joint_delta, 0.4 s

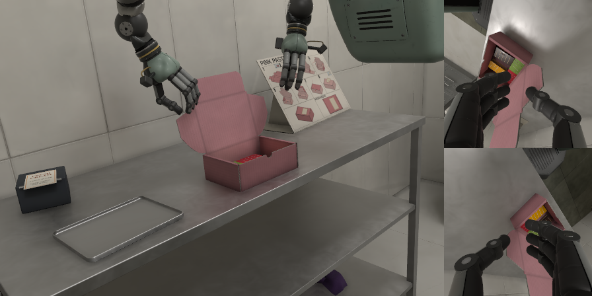R joints 106 48 -113 99 -62 26 4, 532 -195 1016, -8 38 -92, -76 58 30, 23, tips 0 -21 144, 23 20 146, 0 20 146, -23 20 147. L joints 104 37 -115 85 -62 35 -10, 570 162 1018, -15 -40 -90, 86 39 -32, 23, tips 0 21 144, 23 -19 146, 0 -20 146, -23 -20 146. Torso joints 793. Base. Camera -317 743 1214, 76 -59 -29, -63 -77 -10

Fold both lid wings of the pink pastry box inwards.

R502380460330513629243501t500500501i500500500m500500501r500500500 L512383386308510683172498t500499500i500501500m500500500r500500500 B500500500
